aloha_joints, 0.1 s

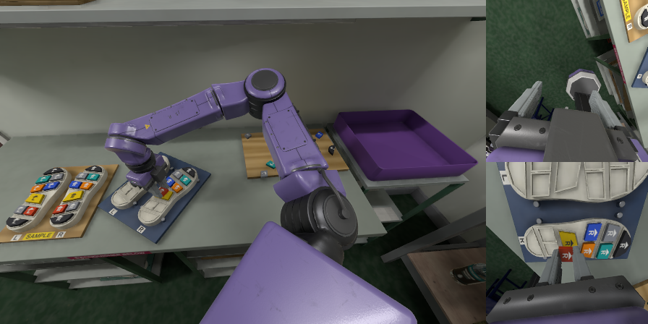R joints 116 41 63 103 79 93 11, 494 -162 933, -1 -1 -100, 30 -95 1, 24. L joints 152 52 44 92 -16 -120 69, 485 333 1131, 0 0 -100, 0 -100 0, 94. Torso joints 703. Base. Head -54 48. Camera 97 -63 1417, 39 -54 -75, -81 -59 0
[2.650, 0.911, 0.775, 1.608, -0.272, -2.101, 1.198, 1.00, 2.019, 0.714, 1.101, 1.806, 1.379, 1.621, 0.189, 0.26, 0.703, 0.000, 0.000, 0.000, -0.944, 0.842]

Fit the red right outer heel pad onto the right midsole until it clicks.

[2.652, 0.910, 0.775, 1.609, -0.270, -2.101, 1.200, 1.00, 1.965, 0.589, 1.141, 1.699, 1.403, 1.592, 0.181, 0.00, 0.703, 0.000, 0.000, 0.000, -0.943, 0.842]
